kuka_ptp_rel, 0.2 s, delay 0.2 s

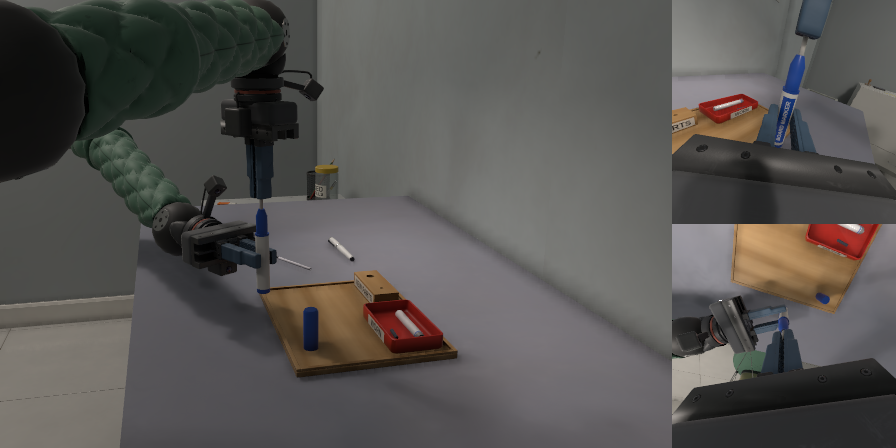R joints 105 30 -92 94 -78 94 35, 802 -46 211, 1 -1 -100, 49 -87 2, 4. L joints 90 42 -106 112 117 18 148, 801 -43 111, 49 -87 0, -87 -49 0, 18. Torso joints 458. Camera 645 -961 411, 27 93 -26, 96 -28 1

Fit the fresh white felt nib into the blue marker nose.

R: PTP_REL {A1 -0.49, A2 0.07, A3 -0.21, A4 0.28, A5 -0.45, A6 -0.45, A7 0.14}
R: GRIP(0.5)
L: GRIP(0.0)
